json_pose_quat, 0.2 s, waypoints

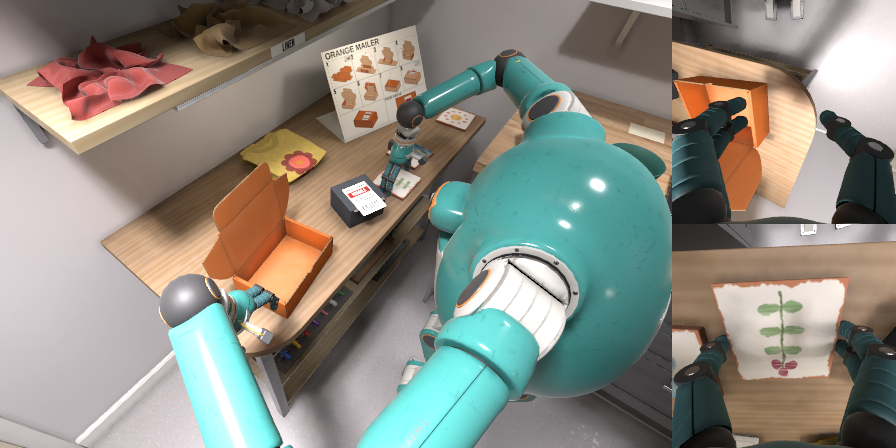R 366 -301 815, 1 0 -100, 12 99 0, 116, tips 0 -69 146, 12 64 146, -12 65 146. L 390 354 944, 1 -34 -94, 1 94 -34, 82, tips 0 50 146, 12 -49 147, -12 -50 147. Base. Camera 118 538 1582, 32 -57 -76, -87 -50 2
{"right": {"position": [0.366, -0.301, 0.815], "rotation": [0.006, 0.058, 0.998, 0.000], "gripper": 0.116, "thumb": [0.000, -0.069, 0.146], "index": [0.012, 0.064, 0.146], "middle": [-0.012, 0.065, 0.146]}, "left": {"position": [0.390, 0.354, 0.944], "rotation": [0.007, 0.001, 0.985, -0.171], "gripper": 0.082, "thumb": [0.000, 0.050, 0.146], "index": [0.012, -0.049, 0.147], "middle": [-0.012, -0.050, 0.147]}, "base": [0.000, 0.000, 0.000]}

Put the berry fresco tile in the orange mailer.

{"right": {"position": [0.366, -0.302, 0.816], "rotation": [0.004, 0.059, 0.998, -0.004], "gripper": 0.099, "thumb": [0.000, -0.044, 0.151], "index": [0.012, 0.039, 0.149], "middle": [-0.012, 0.040, 0.149]}, "left": {"gripper": 0.081, "middle": [-0.012, -0.049, 0.146]}}
